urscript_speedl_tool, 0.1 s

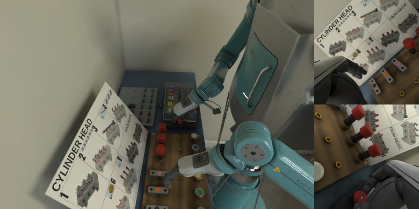R 98 611 620, -6 96 27, -97 1 -24, 14, tips 16 27 124, 15 69 126, 6 44 74. L 90 500 266, 3 100 0, 100 -3 -8, 96, tips 15 12 123, 21 -106 124, 4 -106 125. Base. Camera 647, 0 64 77, 100 0 0

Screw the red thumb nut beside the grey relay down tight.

speedl(in_tool([0.003, -0.004, -0.010, -0.06, 0.01, -0.07]), a=5) # right
rq_move(255) # right
set_thumb([0.008, 0.011, -0.001]) # right
set_index([0.000, 0.000, 0.000]) # right
set_middle([0.000, 0.000, 0.000]) # right
speedl(in_tool([0.000, 0.000, 0.000, 0.00, 0.00, 0.00]), a=5) # left
rq_move(0) # left
set_thumb([0.000, 0.000, 0.000]) # left
set_index([0.000, 0.000, 0.000]) # left
set_middle([0.000, 0.000, 0.000]) # left
set_base([0.000, 0.000, 0.00])
